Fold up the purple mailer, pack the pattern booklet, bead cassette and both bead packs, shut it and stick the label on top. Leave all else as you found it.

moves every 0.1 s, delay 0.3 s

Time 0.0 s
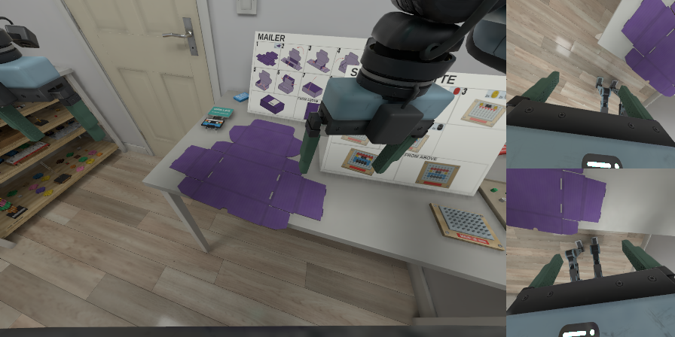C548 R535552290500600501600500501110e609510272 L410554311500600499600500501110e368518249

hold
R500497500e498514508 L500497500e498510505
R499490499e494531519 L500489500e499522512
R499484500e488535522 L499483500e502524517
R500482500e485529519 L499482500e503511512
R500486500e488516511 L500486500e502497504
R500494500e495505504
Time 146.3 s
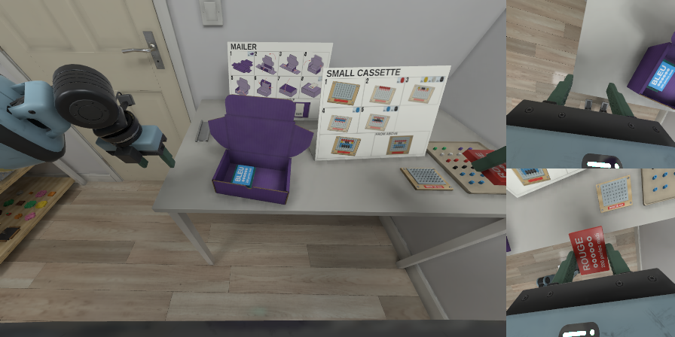C548 R613562301501597525600499499054e646538223 L436586323500597525600500500063e374541264

R452510513500502500500
R452509513
R452509513499502501500
R452510512
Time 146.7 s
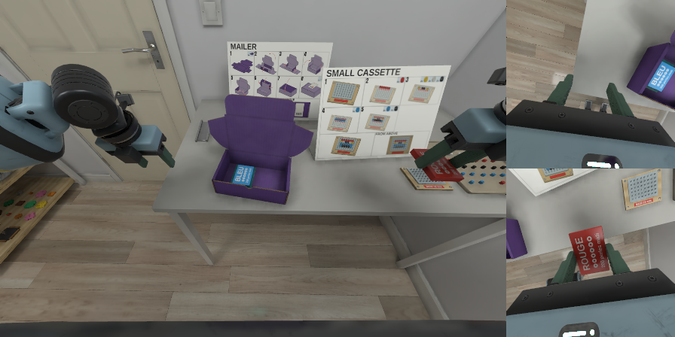C548 R589566307502597524600500495054e640534241 L436585323500597526600500500063e374540264

R452510512499502500500e474493539
R452510512e471493538
R451509513500501500500e468494537
R452510513499502501500
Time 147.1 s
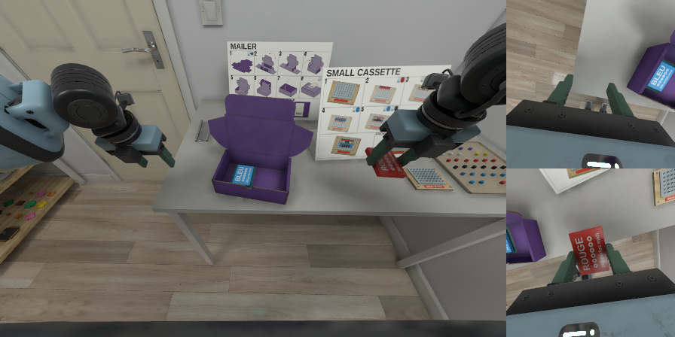C548 R568571313502598522600500492054e630532259 L436586323500597526600500500063e374540264

R453509512499502501500
R452510512
R452510513500502500500
R452509513
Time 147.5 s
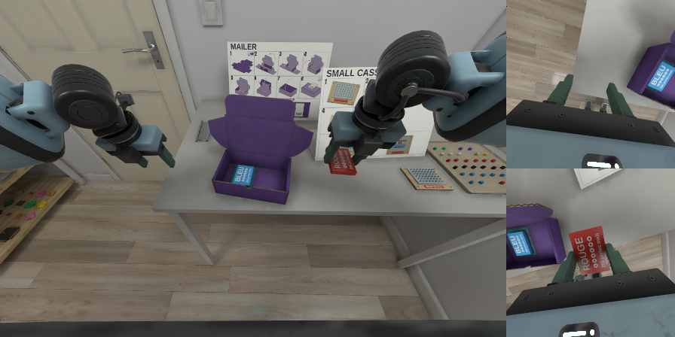C548 R547575318502598520599500489054e615530275 L436586323500597526600500500063e374541264

R452509512500502500500e458501522
R453510512500502501500e456499519
R453510512499502501500
R452509512
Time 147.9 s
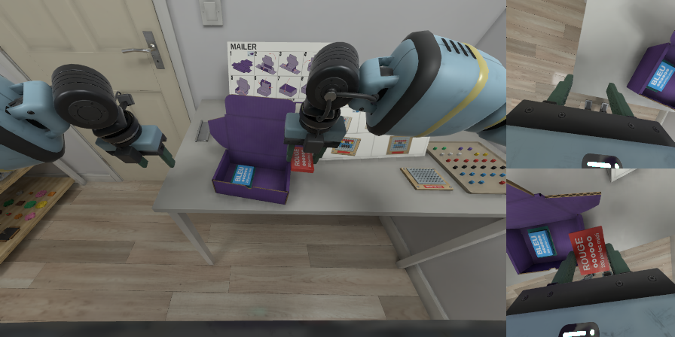C548 R528579323503598519599500487054e601531284 L436586323500597526600500500063e374540264

R452509513500501500500
R452509513500502500500
R456511512
R473519509
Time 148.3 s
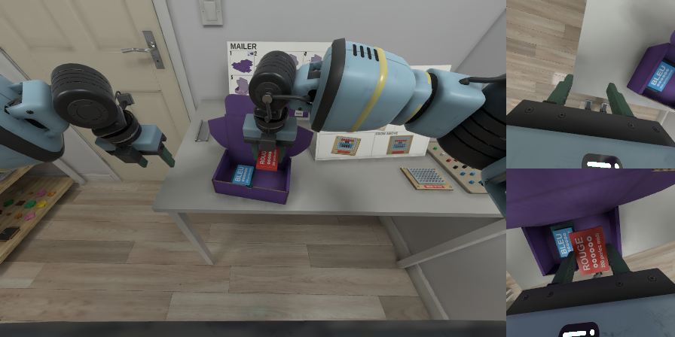C548 R504584329503598517599500484054e574532293 L436585323500597526600500500063e374540264

R490528505
R500534503
R501535501
R500528500
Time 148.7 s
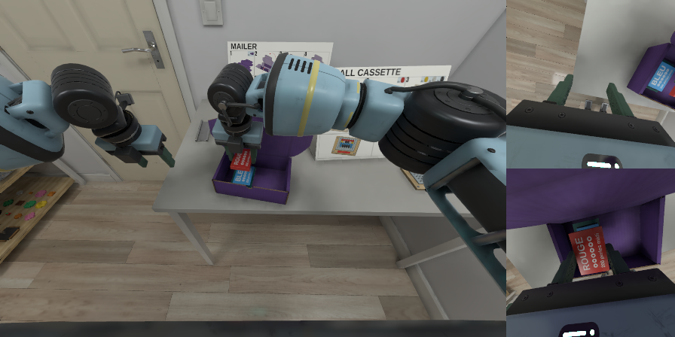C548 R491592333503598517598500483054e561537294 L436585323500597526600500500063e374540264

R499519500
R500510500
R501504500500500500510
R501500500500500500509
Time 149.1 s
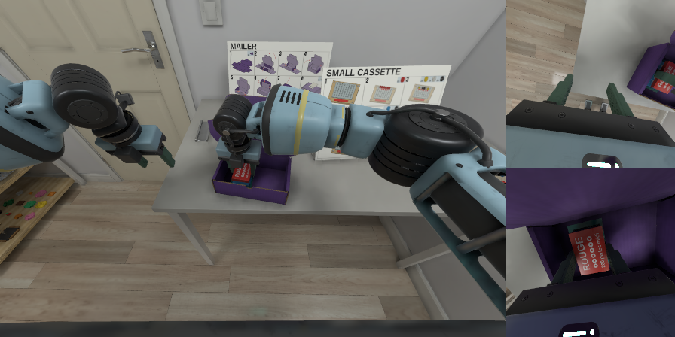C548 R491604333503598517598500483054e560544294 L436585323500597526600500500063e374540264

hold
hold
R500497500
R500484500
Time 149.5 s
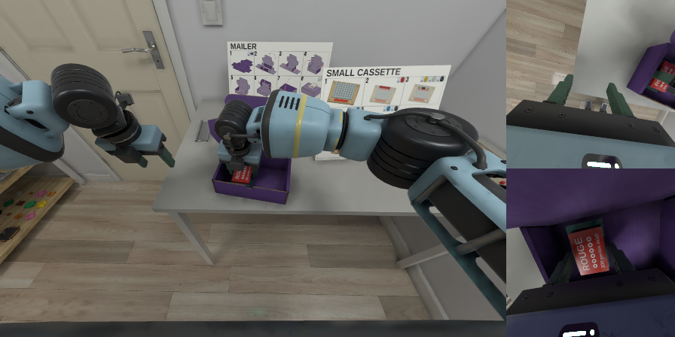C548 R491605333503598517598500483064e560544294 L436585323500597526600500500063e374540264

R500469499 L503501500500501500496
R501461497 L521505499502504497500
R502458495499503501496 L541509499504508494496
R509455495498517502500 L549510499504510492496e516507516
R515452496497532504496 L551511499504510492500e516507516
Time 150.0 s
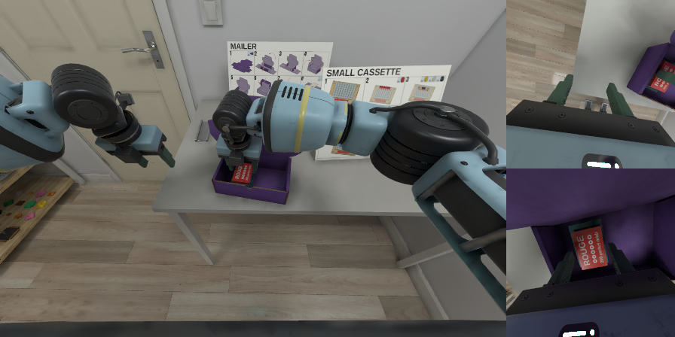C548 R491596333503598517599500483063e561538294 L438586323501596527600499499059e375541265

R517450496497539505500 L550511499505510492496e518510516
R518451496497540505496 L546510498505510493500e516511514
R520451500497543505500 L528505499503506495496
R521454504496545506496 L509502500
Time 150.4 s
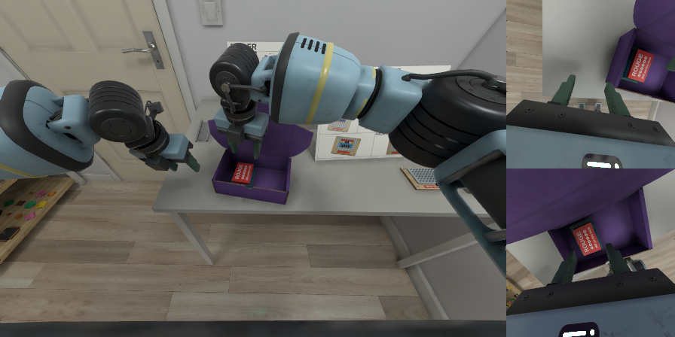C548 R496576331503599513588504452055e565528293 L459591322516594531598489484051e382545273

R524457513496543505500e505475493 L501500500500501499496
R527464522496540502496e498472491 L500500500
R529471531496539501500e489479493 L499500500500500500496
R527479533497536501496
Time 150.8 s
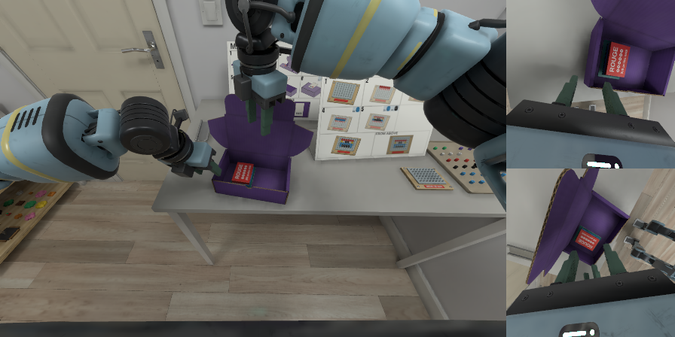C548 R505554331501600506540505408047e569518290 L469593322524591533596484476043e385547275

R518489522498523501500 L500501500500500500496
R506496508500508500496
L500499500500500500497
R499501500501499500497
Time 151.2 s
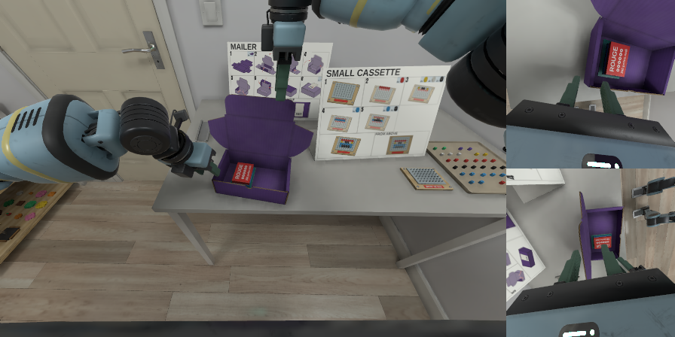C548 R517543344500600499485499401039e563512288 L469593322524591533596484476035e385547275

R500501500500499500500 L500500500
hold
hold
R499510500 L503510504
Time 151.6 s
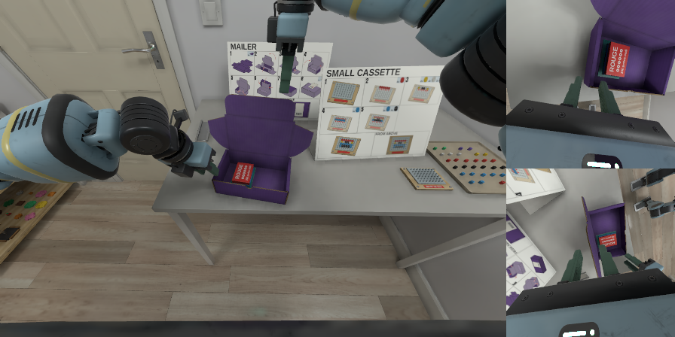C548 R517543345499600500482500402032e563512288 L469593322524591533596484476032e385547275

R499520500 L506520507
R500524501 L507524509
R500521500 L506522508
R500512499 L504513504
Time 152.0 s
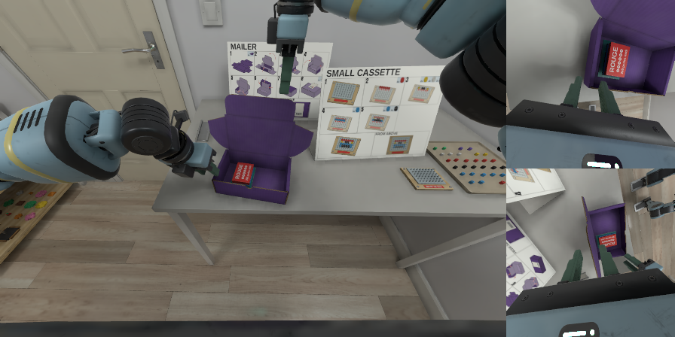C548 R517546345500600499483499402032e565514289 L470596323524591533596484476032e386549276

R500504500500500500468 L501504501500499500468
hold
hold
hold
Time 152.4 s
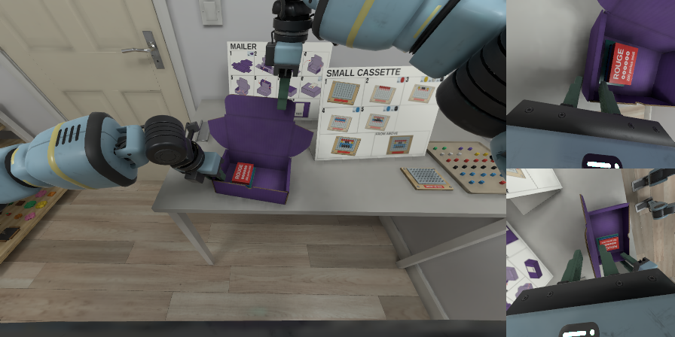C548 R517553345500600499482499402032e567517290 L472603326524591533596484476032e388552277

L500500500
hold
R501500500501499499500 L500500500500501499500
R501501500509499498500
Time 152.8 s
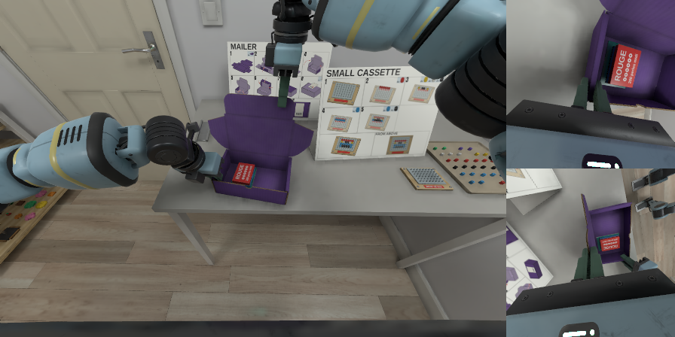C548 R517553345500600499482499402002e567517290 L472603326523592533596485477012e389552277

R501502499518499496500
R500502499522498495500
R500503500523498495500
R500504501524499495500 L500500500
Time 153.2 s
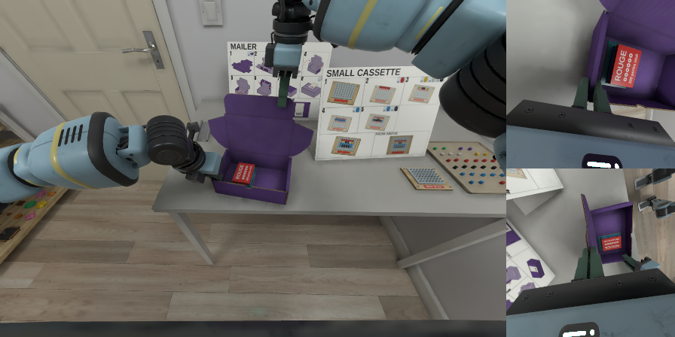C548 R517553345501600508481508402002e573516289 L472603326522592533596485477011e389552277

R501505502524499495500
R501506503524499494500
R501507503523499494500e506494496
R501508503523499494500
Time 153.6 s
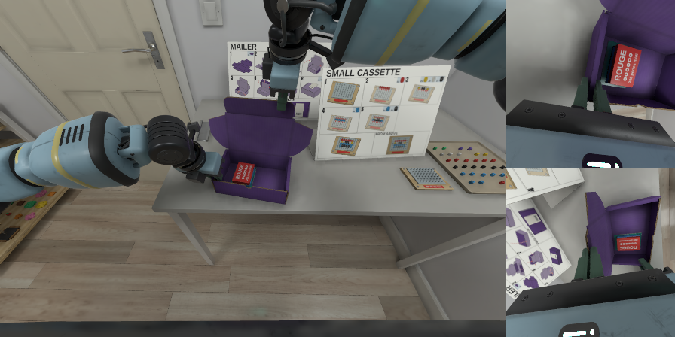C548 R517554344507591541483542411002e581513286 L472603326522592533596486477012e389552278

R501509504523500494500
R501510504523500495500
R501511504523500495500
R501511503523500495500
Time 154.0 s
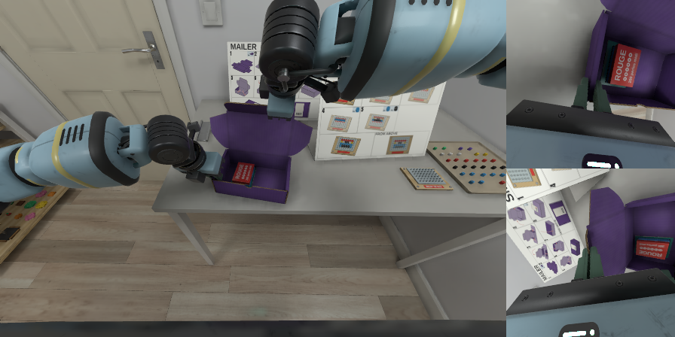C548 R517557345512570570487571431002e583511285 L472603326522592533596486477012e389552278

R500511503522500495500
R500512504522500495500
R500512504520500496500e482511507
R500508502512500497500e487508505
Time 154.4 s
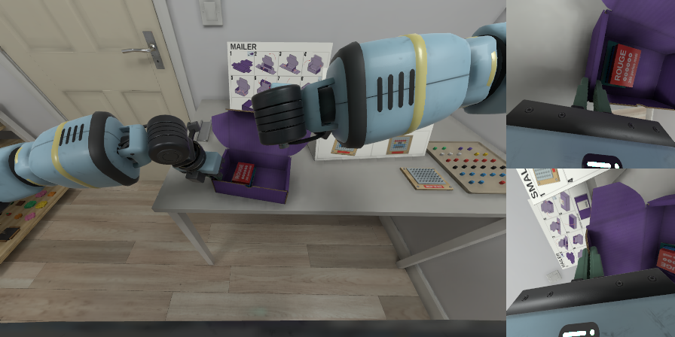C548 R517560346516545588492589456002e581514287 L472603326522592533596486477012e389552278

R499503500502500499500e496501501
R498498496491500502500e505494497
R497493490484500503500
R497490487480500504500
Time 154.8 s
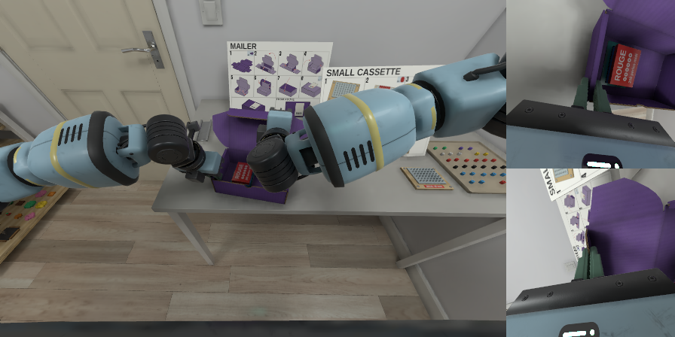C548 R518564347518517597497599483002e575518289 L472603326522592533596486477012e389552277

R497490487480500504500
R497491488480500504500
R498492490480500504500
R498493490480500504500
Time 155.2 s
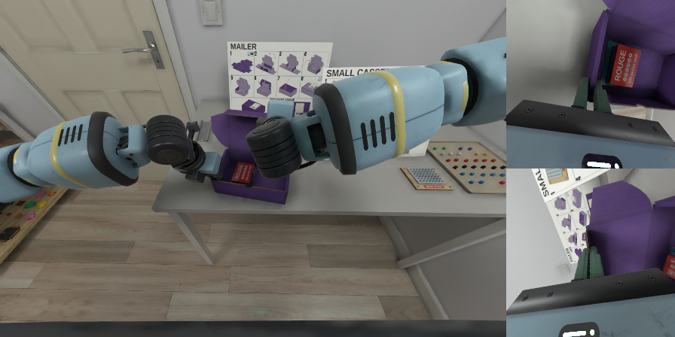C548 R517561344517537592493593464002e579514287 L472603326522592534596486477012e389552277

R498493491482499504524
R499496494489499502500
hold
hold
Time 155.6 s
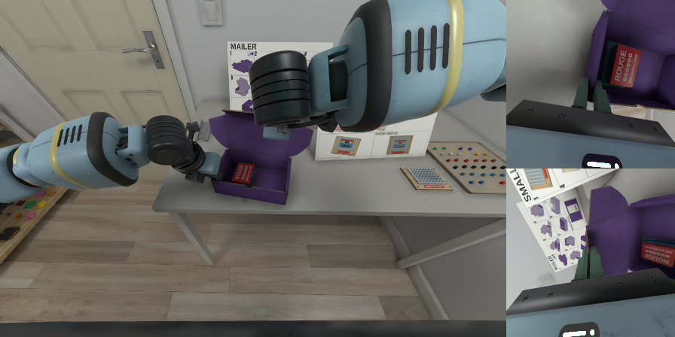C548 R516556338514566574488575435002e583510284 L472603326522592534596485477012e389552277

L500500500500500499521
hold
hold
hold
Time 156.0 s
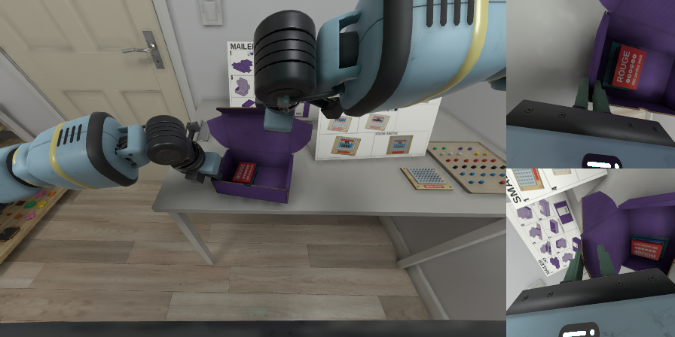C548 R516556337513571569488571430026e584510284 L472603326523591533596485476009e389552277

R499498499 L499498500
R498490491 L496488496
R498482483499500501504 L494476491
R505482486495499504500e512490491 L494469490500503501500e492482495
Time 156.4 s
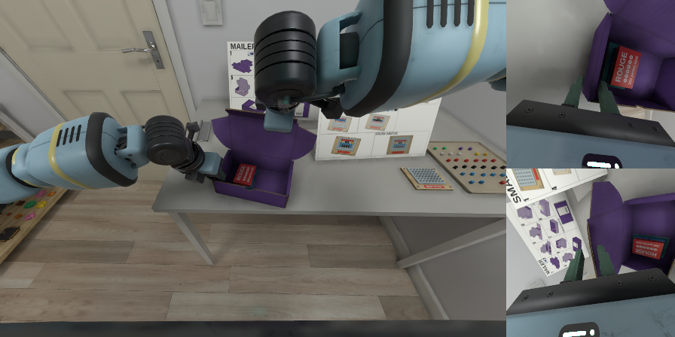C548 R516556337513571570488571430026e584510284 L472603326524591533596484476030e388552277

R514487494489498507500 L494467492500509503500e494479497
R522494504484498509500 L497462499500520506500
R527500510481497511500 L499458505500530509500
R527506512480497512500 L499459514500537508500
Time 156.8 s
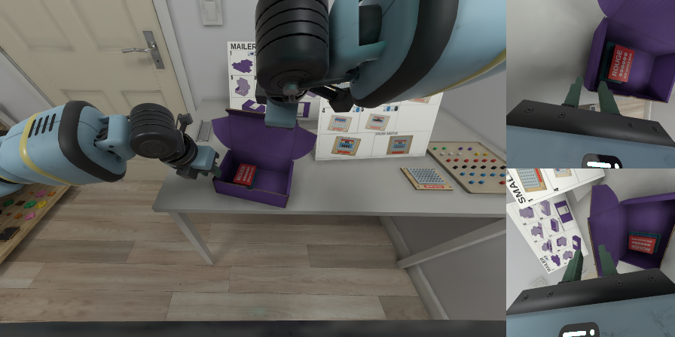C548 R517549332509575566486567427030e589507281 L470592323524591533595485472030e385546275

R525511511480497511500 L499465522500539507500
R521515510480497510500 L498469527501539506500
R521517509480497510500 L497471531501538505500
R521519508480497511500 L497475534501538504500e531485516
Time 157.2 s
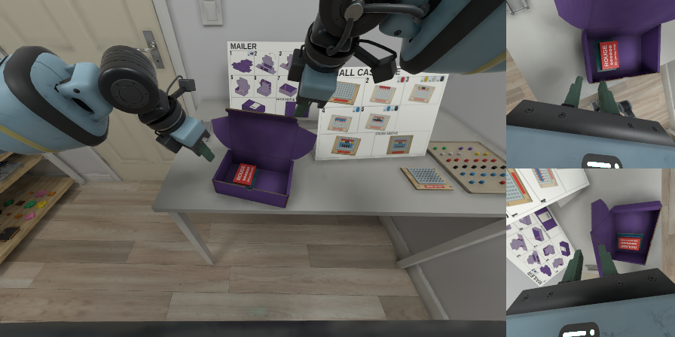C548 R528549335493590542481540410030e600514279 L468575327527594521573494432030e389537278

R521519508481498510500 L498481535502537503500
R513513505488499507500 L498490534502532502500
R504504502 L498498532501527501500
L497503529501523500500
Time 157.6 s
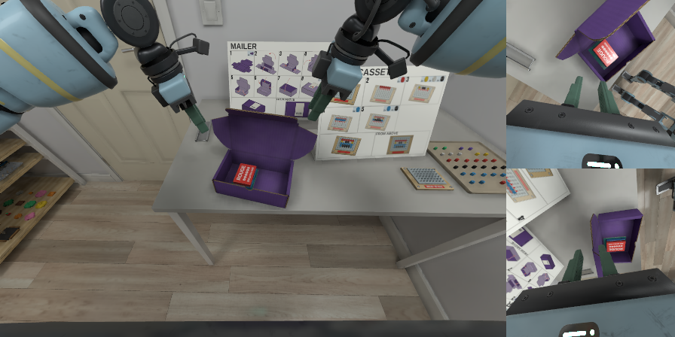C548 R536555339479596516481512402030e603521280 L468563338528596507531498405030e399533283

L498503519502515500500
L499502508502506501500
L499501502501501501500
hold
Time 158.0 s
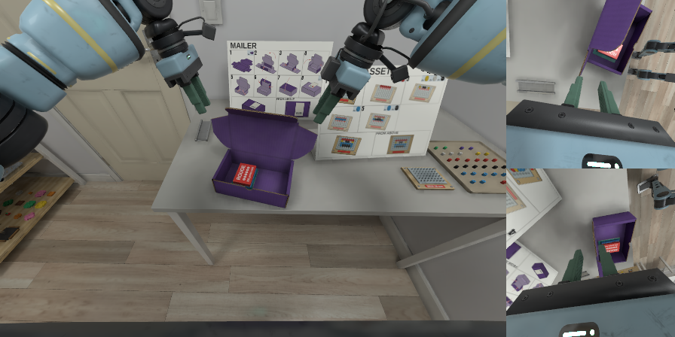C548 R539558340473596505482500402030e603525281 L466561353528596495485499401030e419529290

hold
R499510499498501500500 L503507502500501500500
R496522497497503500500e502506500 L506515502499502500500
R495529496497504500500 L509520503498502501500
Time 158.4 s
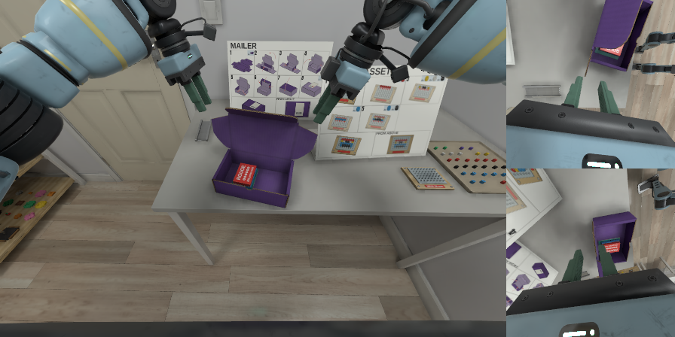C548 R539558340473596505482500402030e603525281 L466561354527596495482500402030e419529290

R496530495497504501500 L509520503497503501500
R497522496 L509520502497503501500
R499508499499501500491 L509520502498502501500
L506514502499501500500
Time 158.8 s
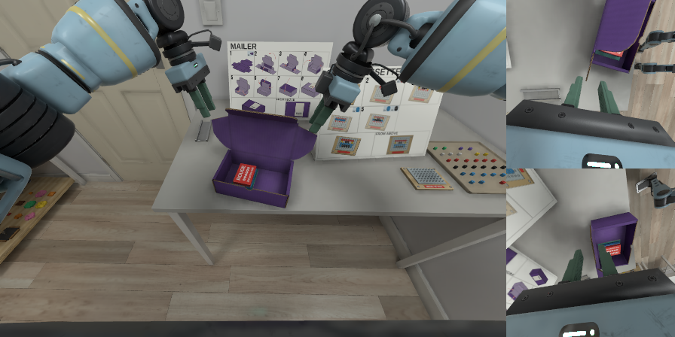C548 R537568339473596503478496403030e604529282 L469568355526596492479498402030e425533292

R500500500500500500491 L502506501
R500500500500500500491
R500500500500500500492
R500500500500500500495
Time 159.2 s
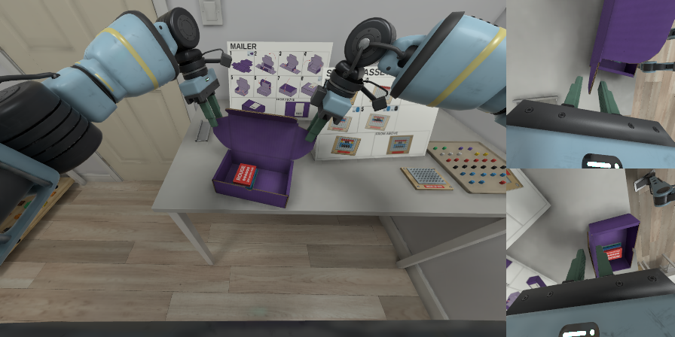C548 R537572338472596502476495403017e604530282 L472575356526596489477495403030e429536292

R500500500500500500497
R500500500500500500497
hold
hold
